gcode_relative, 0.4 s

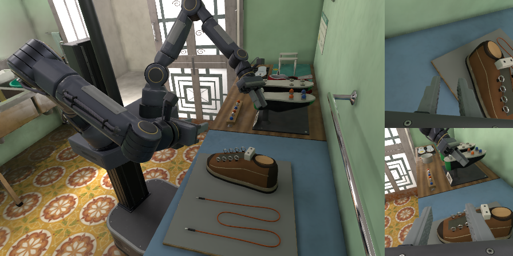R 514 -112 318, -7 93 -35, 100 6 -3, 46. L 559 260 217, 65 -40 -65, -35 -91 22, 24. Base. Camera 877 -568 672, -54 65 -53, 80 58 -11

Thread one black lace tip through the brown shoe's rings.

T1 G91 G1 X13.4 Y-6.4 Z-5.9 A-3.9 B1.1 C0.0 S45.7
T2 G91 G1 X-7.4 Y-88.7 Z-17.6 A2.8 B-0.2 C11.1 S23.7
